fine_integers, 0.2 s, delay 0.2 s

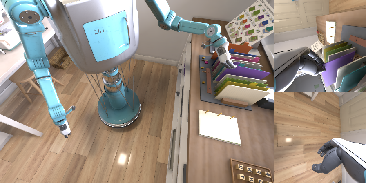R 145 -444 619, -51 -21 -84, 86 -24 -46, 40, tips 15 19 125, 21 74 125, 4 75 126. L 525 522 950, 63 54 -56, -65 76 0, 0, tips 15 -41 124, 22 -52 125, 4 -53 125. Base. Camera 633 -205 1464, -45 32 -84, 58 81 0
14472,-44368,61907,-21976,-18245,8093,3999,1492,1936,12460,2110,7417,12529,414,7454,12556,52543,52161,94955,-7634,20532,4062,0,1539,-4145,12402,2201,-5203,12485,431,-5289,12511,0,0,0

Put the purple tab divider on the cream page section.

14428,-44396,61914,-21977,-18240,8095,4051,1493,1880,12492,2105,7390,12596,417,7474,12561,52604,52238,105129,-7643,20516,4076,0,1842,-6465,11293,2008,-3808,11786,431,-4401,12025,16,-15,0
